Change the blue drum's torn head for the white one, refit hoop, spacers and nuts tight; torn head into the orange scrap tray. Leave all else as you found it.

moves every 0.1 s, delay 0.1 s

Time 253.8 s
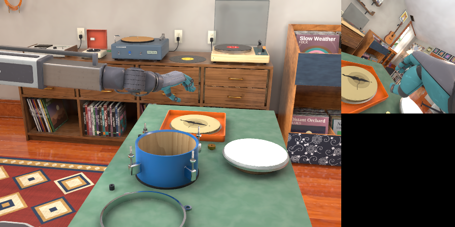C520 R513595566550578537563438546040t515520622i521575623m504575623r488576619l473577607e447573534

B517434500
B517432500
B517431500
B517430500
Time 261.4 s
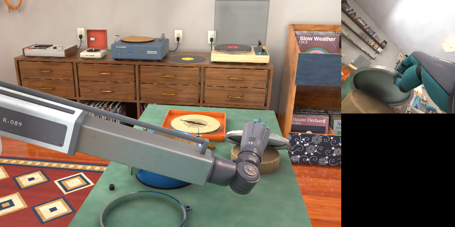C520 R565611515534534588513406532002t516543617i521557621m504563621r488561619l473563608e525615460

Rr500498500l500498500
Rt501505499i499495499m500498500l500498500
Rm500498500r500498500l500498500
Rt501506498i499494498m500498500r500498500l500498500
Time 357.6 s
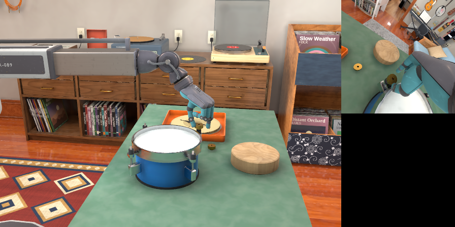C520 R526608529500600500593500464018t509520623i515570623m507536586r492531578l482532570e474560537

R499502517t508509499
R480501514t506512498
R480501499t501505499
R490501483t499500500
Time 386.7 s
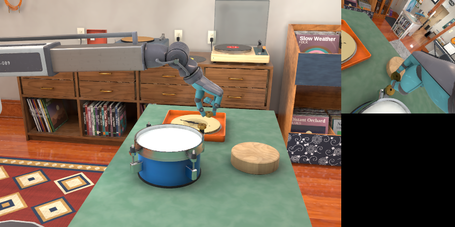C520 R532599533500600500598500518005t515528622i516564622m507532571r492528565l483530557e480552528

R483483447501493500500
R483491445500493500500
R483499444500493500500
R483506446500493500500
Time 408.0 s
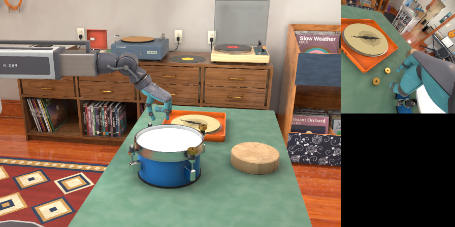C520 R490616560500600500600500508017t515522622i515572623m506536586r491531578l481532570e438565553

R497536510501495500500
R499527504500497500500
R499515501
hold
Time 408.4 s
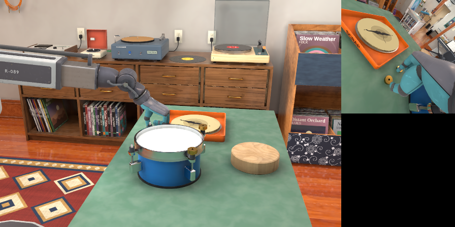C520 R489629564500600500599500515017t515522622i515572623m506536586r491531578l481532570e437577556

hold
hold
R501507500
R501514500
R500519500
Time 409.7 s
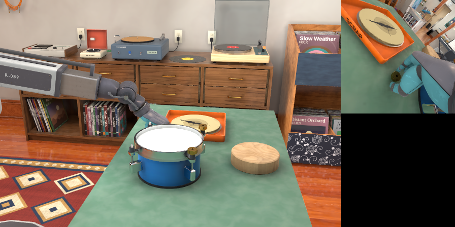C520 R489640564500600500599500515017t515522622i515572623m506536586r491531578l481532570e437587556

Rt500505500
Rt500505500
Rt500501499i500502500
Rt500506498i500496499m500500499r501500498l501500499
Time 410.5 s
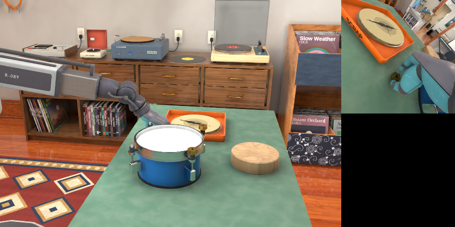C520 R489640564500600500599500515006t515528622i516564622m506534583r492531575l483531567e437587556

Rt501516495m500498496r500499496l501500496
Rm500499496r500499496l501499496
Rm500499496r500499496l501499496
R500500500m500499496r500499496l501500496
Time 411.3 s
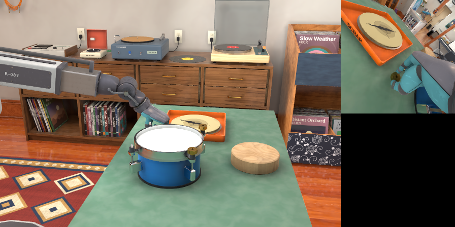C520 R489634564500600500599500517005t515528622i516563622m507531574r492528567l484531558e437583555

R498449491500490500500
R496445484501487500500m500501498r500500497
R493446475501486500500
R490451467500486501500m500501498
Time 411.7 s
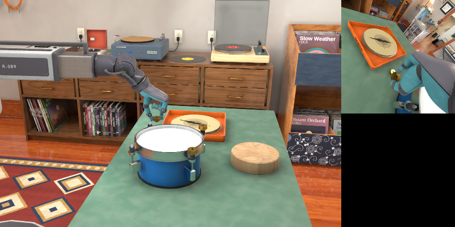C520 R487612559501600500594499533005t515528622i516563622m507532572r492529565l483531556e437566549

R489463461500488501500
R488477460500490500500
R491495468500492500500
R494508480500495501500
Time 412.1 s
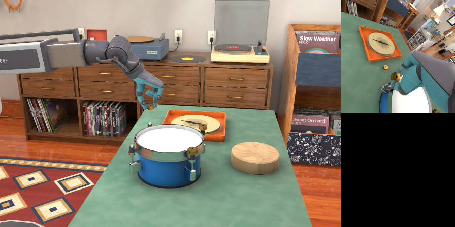C520 R482597543501600500588499548005t515528622i516563622m507533570r492528564l483531556e435552533

R498510490
hold
R500502499500500500500
R500501500
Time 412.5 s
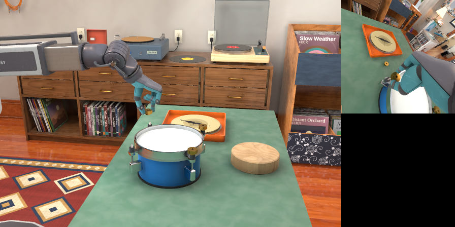C520 R481600540500600500586500551005t515528622i516563622m507533570r492528564l483531556e435554527

hold
R501503501
R501505501
R502506501
R502506501
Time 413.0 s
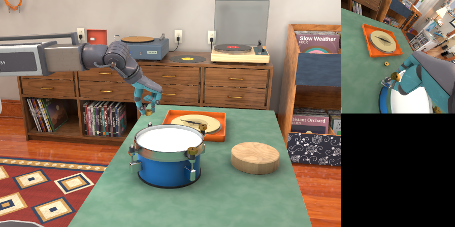C520 R481601540500600500586500551005t515528622i516563622m507533570r492528564l483531556e435554528

R502506501
R501506500
R501506500
R501505501
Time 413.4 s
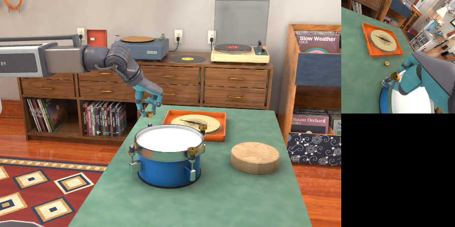C520 R482603540500600500586500551005t515528622i516563622m507533570r492528564l483531556e436556528

R502505501
R502506501
R501506500
R500506500
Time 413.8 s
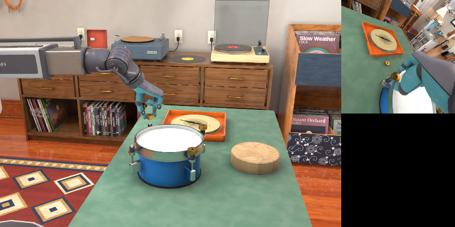C520 R483605540500600500586500551005t515528622i516563622m507533570r492528564l483531556e436558528

R500507500
R500507500
R500507500
R501507500
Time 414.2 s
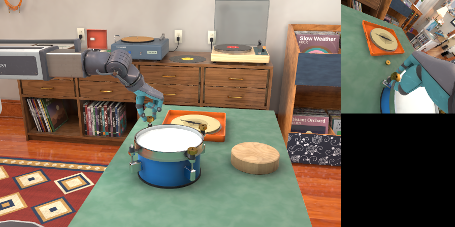C520 R483607540500600500586500551005t515528622i516563622m507533570r492528564l483531556e436560528

hold
R500502500
hold
hold
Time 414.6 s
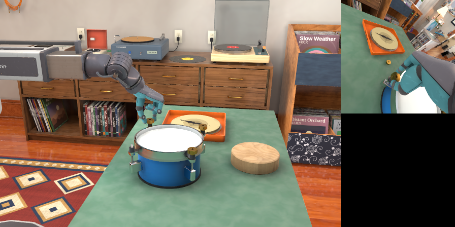C520 R483609540500600500586500551005t515528622i516564622m507533570r492528564l483531556e436561528

R500501500500521500500
R500501499500543501500
R500501499499551501500
R500501499499548500500t502511497i502488497
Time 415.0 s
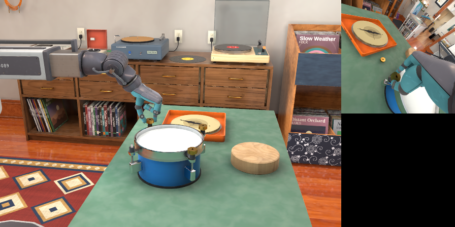C520 R483609540499600501599501513005t515528621i515564622m507533570r492528564l483531556e432561534

R500501499499531499500t501504499i501496499r500500499
Rt500499500i500501500r500500501
R500501500499502500500r499500500
R500500500t499499500i499501500r500500499
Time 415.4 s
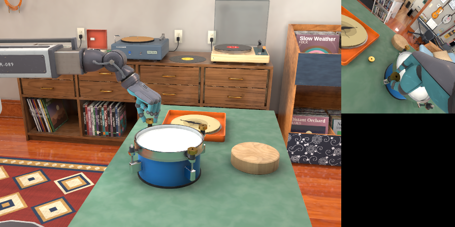C520 R483609540500600501597500477007t515527622i516565623m507533570r493528565l483531556e430561544

R500499500r500500499
R498498500t500497499i500503500
R496499500t500497500
R494500499t500498500i500502500
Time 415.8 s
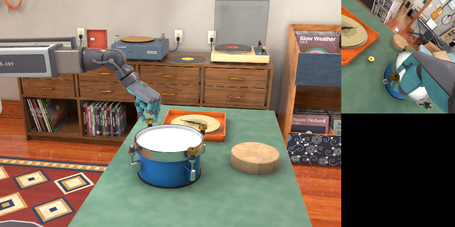C520 R482608540500600500597500477011t515525621i515568623m507533570r493528565l483531556e429560544

R489501494t500501500
R487501488
R503501485i500495500
R522502489i500493500
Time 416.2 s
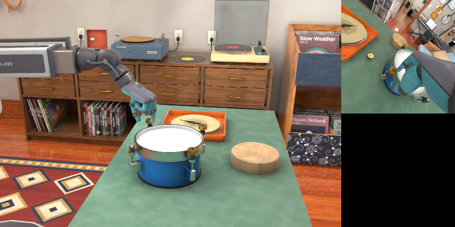C520 R478607537500600500597500477013t515525621i515572623m507533570r493528565l483531556e425560542

R520502504i500499500m500501507r500500503l500500502
R508501519m500501506l499500508
R508501523t501500501m500502511r499502509l499500507
R512502521i500501500
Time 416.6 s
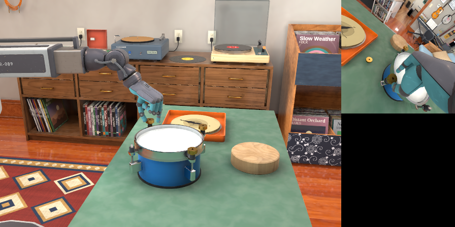C520 R484607540500600500597500477015t510522622i515569623m507533575r493528568l483530560e431560543

R497502517t507507500m500500506l500501502
R479502510t506510499m500501503r500501503l500501504
R480501495t502504499m500501503l500501505
R492501481t499500500m500501503r500501503l500501505
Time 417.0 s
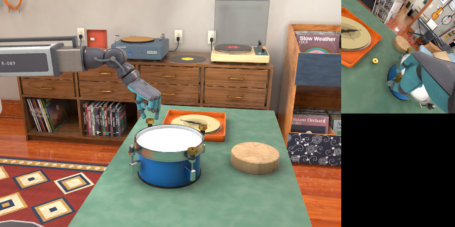C520 R481608545500600500597500477011t517526622i515570623m507534583r492530575l482531565e429560549

R493502477m500501503
R489502479l500501502
R504501484i499494500
R522501490i500494500
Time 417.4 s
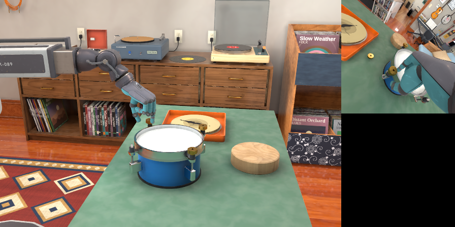C520 R478608536500600500597500477014t515525622i515572623m507536586r492531577l482532569e425560542

R521502505i500499500l500500501
R508502519m499501501
R508501523l500500501
R512501520t506503500
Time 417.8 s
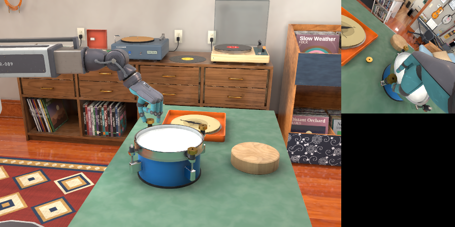C520 R484608540500600500597500477017t510521622i515569623m506536586r492531577l482532570e432560543

R497502516t507507499
R479502511t505510498
R480501496t501504499
R492501481t499500500r499500500
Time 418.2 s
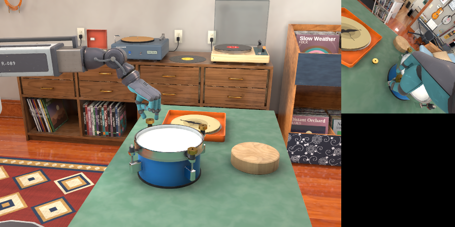C520 R481608545500600500597500477012t517526622i515570623m506537587r492531577l482532570e429560549

R493502477
R489502479
R503501484i499495499
R522501490i500494499
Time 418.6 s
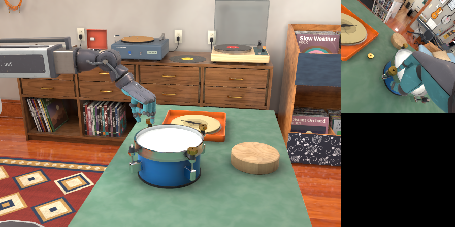C520 R478608536500600500597500477014t515525622i515572623m506537587r491531578l481532570e425560542

R521502504i500499500
R508502518
R508501523
R512501521
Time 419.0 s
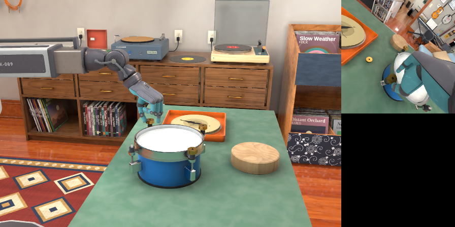C520 R484608539500600500597500477017t510521622i515570623m506537587r491531578l481532570e432560543

R497502517t507507500
R479502510t505510499
R480501495t501504499
R492501481t499500500
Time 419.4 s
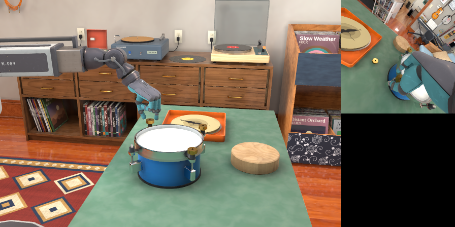C520 R481608545500600500597500477013t516526622i515570623m506537587r491531578l481532570e429560549

R493502477
R486502480
R488501489i500495499
Ri501494500
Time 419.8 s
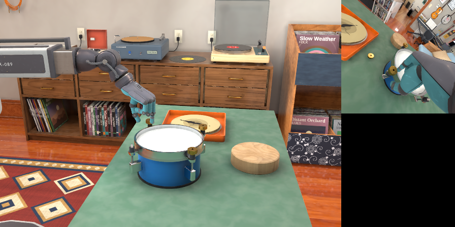C520 R477608537500600500597500477014t515525622i515572623m506537587r491531578l481532570e425560542

Ri500498500
Ri500501500
R503502499
R516502495
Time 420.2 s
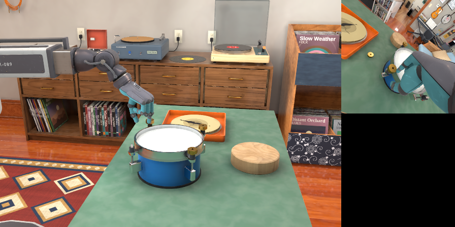C520 R477608536500600500597500477013t515525622i515569623m506537587r491531578l481532570e424560542

R527502494
R521501505
R508501519
R508501523
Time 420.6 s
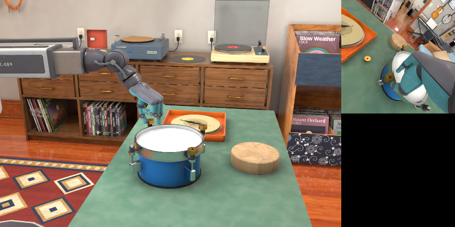C520 R485608537500600500597500477014t512524622i515570623m506537587r491531578l481532570e432560541

R512501521t506503500
R497502517t507508499
R478502510t505510498
R480501495t501503499
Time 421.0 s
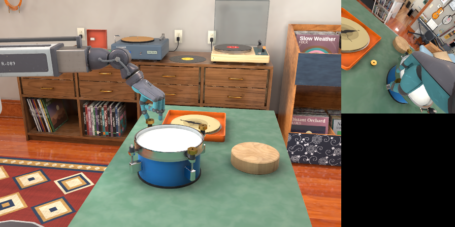C520 R484608545500600500597500477014t516524622i515570623m506537587r491531578l481532570e433560548

R492501481t499500500
R493501477
R488502479
R503502484t499499500i499495499
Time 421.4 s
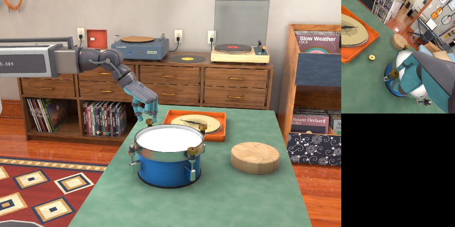C520 R479608538500600500597500477015t516526622i515575623m506537587r491531578l481532570e427560544

R522502490i500494499
R521501504i500498500
R508501518i500501500
R508501523
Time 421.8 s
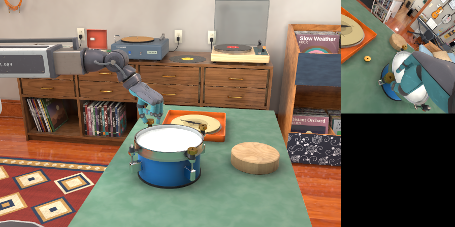C520 R484608537500600500597500477014t512524622i515569623m506537587r491531578l481532570e431560541

R512502521t505502500
R497502517t507507500
R479502510t505510499
R480501495t501504500
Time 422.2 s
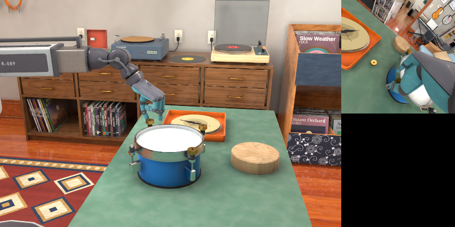C520 R484608545500600500597500477015t515524622i515570623m506537587r491531578l481532570e433560548

R492501481t499500500
R493502477
R489502479
R504502484i500495500
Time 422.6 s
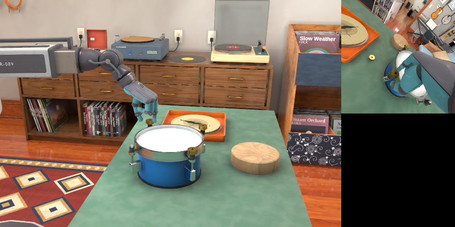C520 R479608538500600500597500477015t515526622i515574623m506537587r491531578l481532570e426560544

R522501490i500495500
R520501505i500499500
R508501519
R508502523
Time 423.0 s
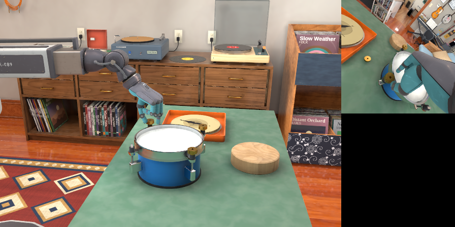C520 R484608537500600500597500477014t512524622i515569623m506537587r491531578l481532570e431560541

R512502520t505502500
R497502516t507507499
R479502510t505510499
R480501496t501504499
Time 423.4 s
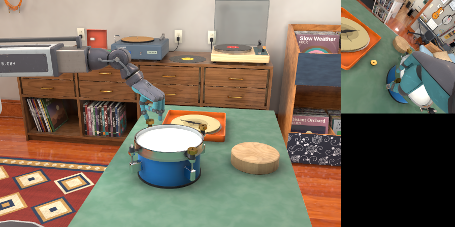C520 R484608545500600500597500477014t515524622i515570623m506537587r491531578l481532570e433560548

R493501481t499500500
R493501477
R488502479
R503502484i500495499
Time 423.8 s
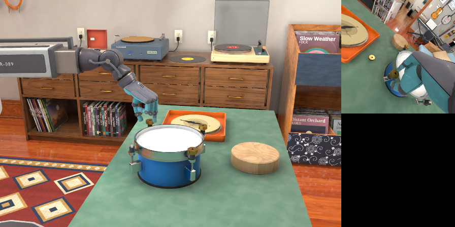C520 R479608538500600500597500477015t515526622i515574623m506537587r491531578l481532570e427560544

R522502490i500494499
R521502504i500499500
R509501518
R508501523
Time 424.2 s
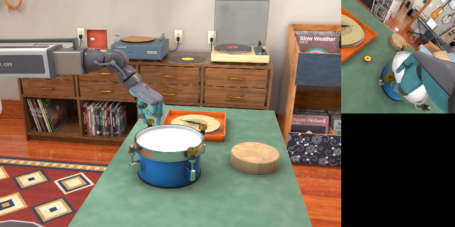C520 R484608537500600500597500477014t512524622i515569623m506537587r491531578l481532570e431560541

R512502521t506502500
R497502517t507507499
R479502510t505510499
R480501495t501504500
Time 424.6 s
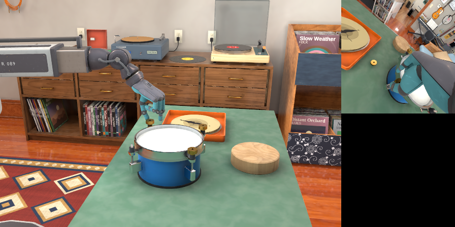C520 R484608545500600500597500477015t516524622i515570623m506537587r491531578l481532570e433560548

R492501481t499500500
R493501477
R486502480
R487502489
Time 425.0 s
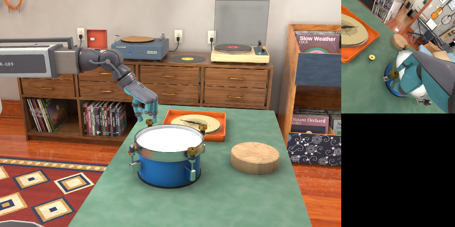C520 R479608538500600500597500477015t515525622i515574623m506537587r491531578l481532570e427560544

Ri500494499
R500501500
Ri500499500
R503501499i500502500
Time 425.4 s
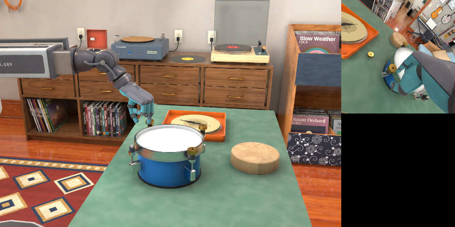C520 R477608537500600500597500477013t515525622i515568622m506537587r491531578l481532570e423560542

R516501495
R528502494
R521502505
R508501519
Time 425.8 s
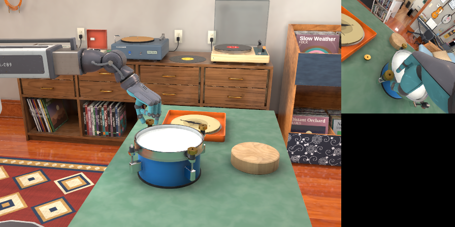C520 R484608535500600500597500477013t515525622i515570623m506537587r491531578l481532570e430560540

R507501523
R512502520t505503500
R497502516t506507499
R479502510t505509499
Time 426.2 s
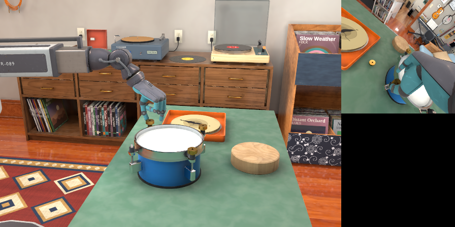C520 R487608544500600500597500477018t514521622i515570623m506537587r491531578l481532570e434560547

R480501496t501503500
R492501481t499500500
R493502477
R489502479t499499500i499497500
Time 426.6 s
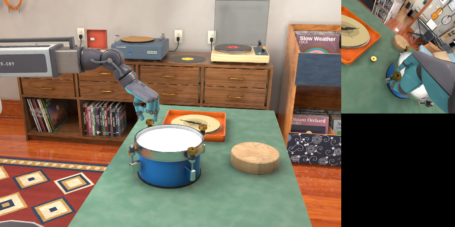C520 R480608541501600500597500477014t516526622i515574623m506537587r491531578l481532570e427560546

R503502484i500494500
R522502490i500494500
R521502505i500498500
R508501519i500501500
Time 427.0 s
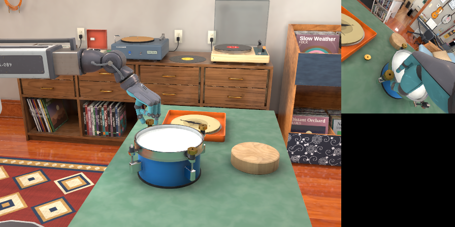C520 R484608535500600500597500477013t515525622i515569623m506537587r491531578l481532570e430561540

R508501523i500501500
R512502521t507502500
R497502517t507506500
R479502510t506509499
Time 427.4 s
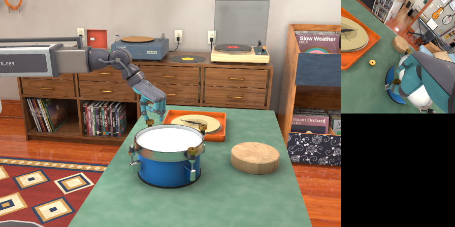C520 R487608544500600500597500477017t514521622i515569623m506537587r491531578l481532570e434560547

R480501495t501503500
R492501481t499500500
R493502477t498499500
R488502478
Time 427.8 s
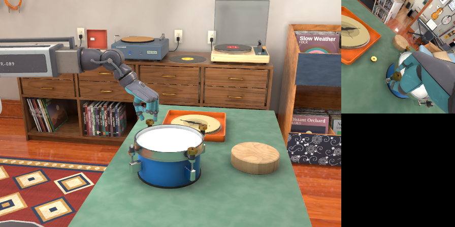C520 R480608541501600500597500477015t516526622i516574623m506537587r491531578l481532570e427560546

R503502484i500494500
R523501490i500495500
R521502505i500499500
R507501518
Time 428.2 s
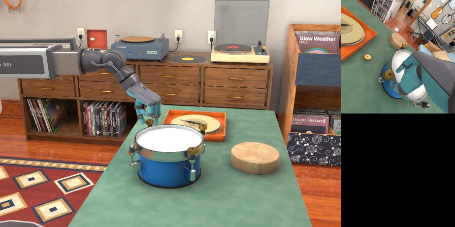C520 R484608535500600500597500477013t515525622i515569623m506537587r491531578l481532570e430561540

R499501516i500501500
R500501507
Rt504504500
Rt503505499
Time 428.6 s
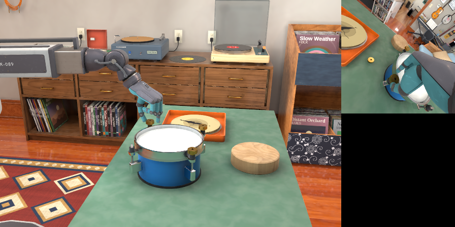C520 R484608540500600500597500477016t514522622i515570623m506537587r491531578l481532570e431560544

R502502501
R509502507t502506499
R513502513
R497501515t502509499
R478501510t500507499
